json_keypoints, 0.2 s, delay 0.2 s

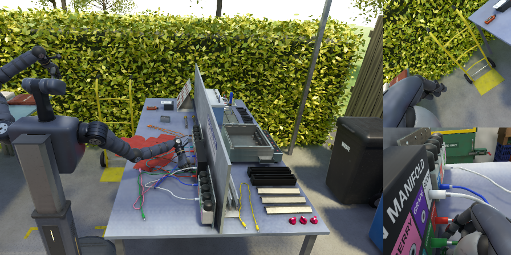R 254 -754 57, -16 -62 -77, -97 25 0, 0, tips 11 40 123, 17 63 126, 7 44 64, -10 41 57, -21 40 52. L 530 146 589, 0 0 -100, -100 0 0, 96, tips 15 12 123, 21 -106 124, 4 -106 125, -13 -107 122, -28 -104 102. Base. Camera -1119 -630 1081, 89 -7 -45, -6 -100 4
{"right": {"points": [273.0, -679.7, 149.3, 263.3, -756.3, 56.8, 243.9, -751.3, 56.9], "thumb": [11.2, 40.4, 122.8], "index": [16.8, 62.6, 125.5], "middle": [6.7, 43.8, 63.9], "ring": [-9.7, 41.3, 57.1], "little": [-21.4, 40.4, 51.6]}, "left": {"points": [529.5, 146.7, 708.5, 471.6, 146.3, 588.5, 587.6, 146.3, 588.5], "thumb": [15.1, 12.0, 123.1], "index": [21.1, -105.7, 124.2], "middle": [4.0, -106.2, 125.3], "ring": [-12.5, -106.9, 121.5], "little": [-28.1, -104.4, 102.2]}, "base": [0.0, 0.0, 0.000]}

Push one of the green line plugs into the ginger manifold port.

{"right": {"points": [278.9, -695.2, 148.4, 268.7, -772.3, 56.5, 249.4, -767.0, 56.4], "thumb": [19.1, 69.2, 108.0], "index": [21.8, 28.6, 108.8], "middle": [6.7, 44.8, 62.7], "ring": [-10.6, 42.3, 56.1], "little": [-21.5, 41.6, 51.3]}, "left": {"points": [529.7, 143.0, 708.7, 471.9, 143.0, 588.6, 587.9, 143.0, 588.8]}, "base": [-0.2, 0.0, 0.000]}
